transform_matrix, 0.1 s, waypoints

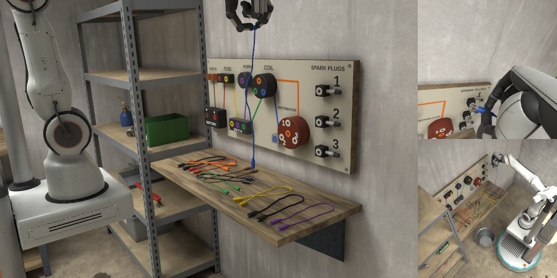R 631 -111 1328, 37 8 -92, 72 -65 24, 0, tips 25 53 155, 26 78 157, 9 64 89, -15 61 79, -31 59 72. Base. Camera -118 -1049 1315, 49 83 -26, 85 -52 -7
matrix: 0.583 0.722 0.373 0.631 0.755 -0.651 0.078 -0.111 0.299 0.236 -0.925 1.328; gripper: 0.000; thumb: 0.025 0.053 0.155; index: 0.026 0.078 0.157; middle: 0.009 0.064 0.089; ring: -0.015 0.061 0.079; little: -0.031 0.059 0.072
base: 0.000 0.000 0.000

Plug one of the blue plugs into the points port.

matrix: 0.580 0.724 0.372 0.631 0.759 -0.647 0.076 -0.110 0.296 0.238 -0.925 1.329; thumb: 0.028 0.077 0.140; index: 0.031 0.055 0.142; ring: -0.015 0.062 0.079; little: -0.030 0.059 0.072
